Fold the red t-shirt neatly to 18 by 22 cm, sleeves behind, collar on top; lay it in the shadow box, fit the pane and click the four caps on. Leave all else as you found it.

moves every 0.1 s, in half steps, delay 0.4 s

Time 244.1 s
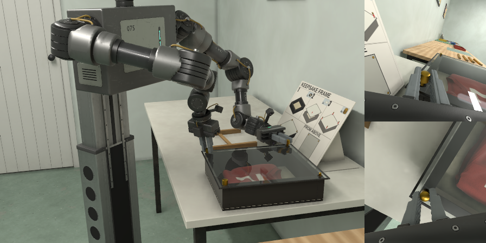C517 R523636599514598517578499437017e508546530 L601632608543499410410500457017e565577695

R497504504
R498504505
R499506507
R501504506
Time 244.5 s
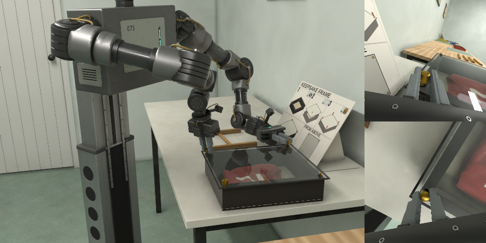C517 R523636599514598516578499437017e508546531 L601632607543499410410500457017e565577695

R502504503
hold
R505506504
R504504503
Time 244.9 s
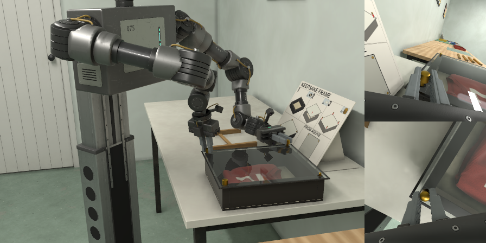C517 R523636599514598516578499437017e508546531 L601632607543499410410500457017e565577695

R504504500
R503504498
R503506498
R503506496
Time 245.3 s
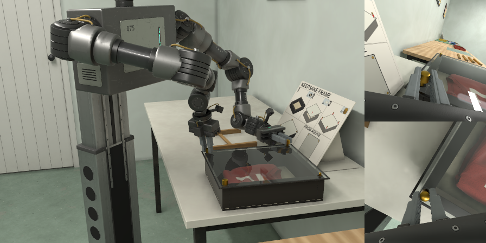C517 R523636599513598516578500437017e508546531 L601632607543499410410500457017e565577695

R502506495
R499504494
R497506495
R496506493
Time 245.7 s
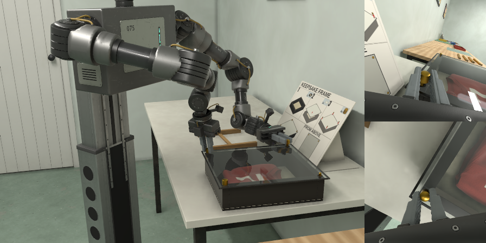C517 R523636599513598517578500437017e508546531 L601632608543499410410500457017e565577695

R494506494
R494506497
R491506496
hold
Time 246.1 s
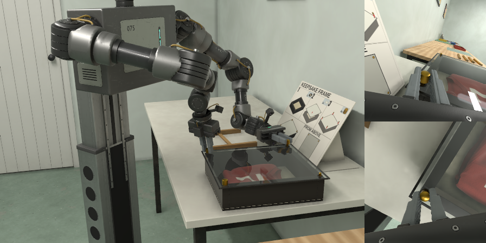C517 R523636598514598517578500437017e508546530 L601632608543499410410500457017e565577695

R490506499
R488506500
R487506501
R488506502
